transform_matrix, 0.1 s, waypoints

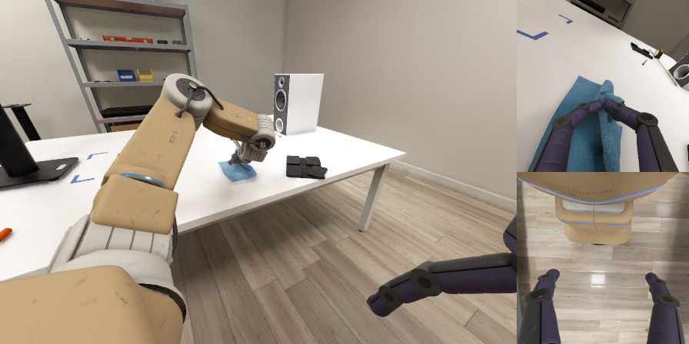R 316 44 187, -17 0 -99, 0 100 0, 126, tips 0 -74 146, 0 74 147. L 430 763 57, 10 89 -45, 90 11 42, 0, tips 0 9 144, 0 -7 144. Camera 178 84 361, 41 79 -46, 89 -46 0
right matrix: -0.986 -0.001 -0.166 0.316 -0.001 1.000 0.001 0.044 0.166 0.001 -0.986 0.187; gripper: 0.126; thumb: 0.000 -0.074 0.146; index: 0.000 0.074 0.147
left matrix: -0.423 0.901 0.101 0.430 0.450 0.112 0.886 0.763 0.787 0.420 -0.452 0.057; gripper: 0.000; thumb: 0.000 0.009 0.144; index: 0.000 -0.007 0.144

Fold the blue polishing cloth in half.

right matrix: -0.988 -0.001 -0.155 0.317 -0.001 1.000 -0.003 0.044 0.155 -0.002 -0.988 0.187
left matrix: -0.527 0.836 0.151 0.415 0.439 0.116 0.891 0.763 0.728 0.536 -0.428 0.042; thumb: 0.000 -0.008 0.135; index: 0.000 0.015 0.131
